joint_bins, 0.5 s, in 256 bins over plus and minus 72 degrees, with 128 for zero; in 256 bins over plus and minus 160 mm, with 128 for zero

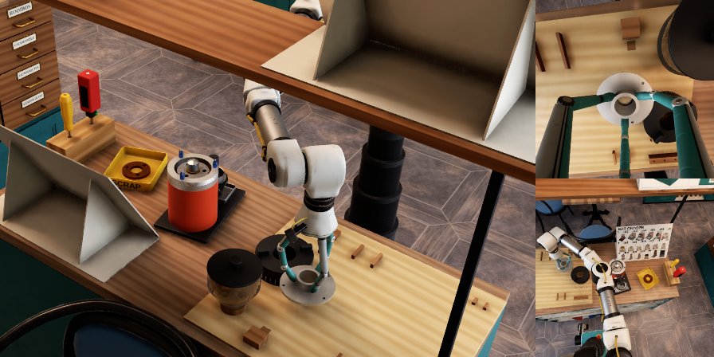R joints 81 -2 -82 45 -103 89 -7, 629 123 927, 0 0 -100, -60 -80 0, 44, tips 0 -27 198, 25 15 199, -25 15 199. Torso joints 406. Base. Camera 1653 625 1991, -70 -42 -58, -55 83 6

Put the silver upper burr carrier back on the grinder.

134 155 130 162 135 137 110 42 128 128 128 128 128 128 128 128 128 128 128 128 128
